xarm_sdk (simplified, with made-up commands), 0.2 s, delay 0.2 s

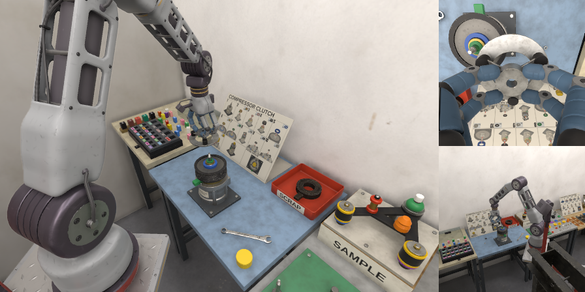R 725 -179 263, 1 1 -100, 75 66 1, 25, tips 18 -21 131, 18 20 131, -18 20 131, -18 -20 131. Base. Camera -16 -313 709, 82 9 -56, 7 -100 -6
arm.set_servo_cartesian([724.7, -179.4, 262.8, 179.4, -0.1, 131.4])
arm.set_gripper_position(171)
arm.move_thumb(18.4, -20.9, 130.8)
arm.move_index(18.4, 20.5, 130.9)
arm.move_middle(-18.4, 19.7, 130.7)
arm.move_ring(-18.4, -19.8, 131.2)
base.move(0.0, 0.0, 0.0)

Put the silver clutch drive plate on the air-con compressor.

arm.set_servo_cartesian([659.3, -202.3, 251.7, 179.7, -0.3, 131.4])
arm.set_gripper_position(71)
arm.move_thumb(18.2, -8.0, 122.9)
arm.move_index(18.4, 0.5, 119.2)
arm.move_middle(-18.4, -0.1, 119.4)
arm.move_ring(-18.4, 0.6, 118.6)
